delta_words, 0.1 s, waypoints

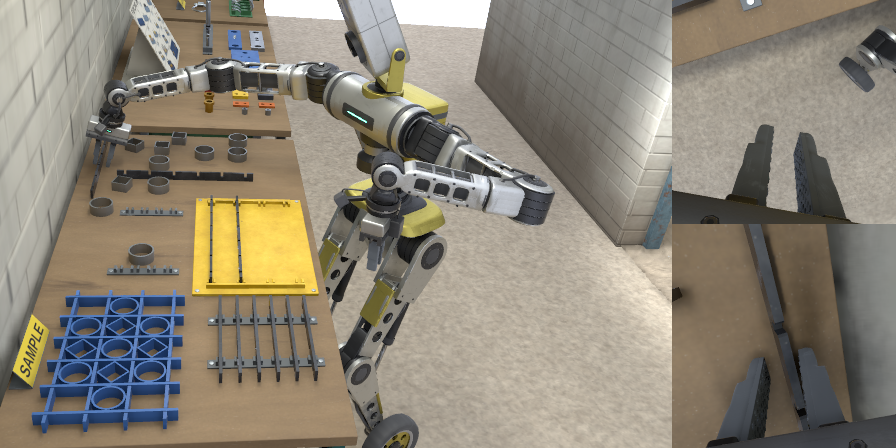R -569 956 1867, -24 97 -4, -96 -24 -14, 24. L 161 823 1263, 0 100 0, 37 0 93, 18. Base. Camera 975, 5 51 86, 100 -10 0

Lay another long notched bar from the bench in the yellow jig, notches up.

R up 1 tipaway 0 L right 1 down 1 tipleft 1
